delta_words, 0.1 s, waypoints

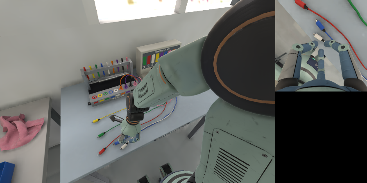R -51 573 210, -20 96 -18, 69 27 67, 20, tips 0 -18 147, 15 9 147, -16 9 146. Base. Camera 631, 0 73 69, 100 0 0

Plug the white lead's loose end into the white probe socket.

R left 15 down 25 near 10 tipaway 1 tipright 1 open 1t500500500i501500500m500500500 B500500500
